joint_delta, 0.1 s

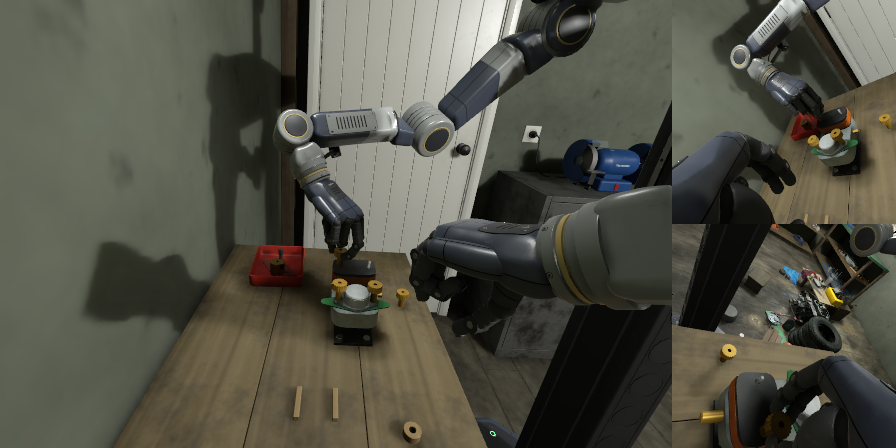R joints -2 51 -29 38 53 -105 -120, 486 -47 134, 0 -1 -100, -80 60 -1, 17, tips 15 32 124, 24 63 125, 5 63 124, -10 40 63, -21 39 57. L joints 87 18 -58 101 71 -97 -70, 397 245 226, 15 -27 -95, -47 82 -31, 32, tips 15 -23 124, 24 -70 126, 7 -70 125, -10 -40 66, -21 -39 60. Torso joints 785. Base. Camera 534 518 430, -6 -92 -39, -100 4 6

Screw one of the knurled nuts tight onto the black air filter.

R562401537659497572726485t503522492i498489496m500491496r500500497l501500498 L500501501501501499501501t500500500i500500500m500500500r500500499l501500500 B500500500
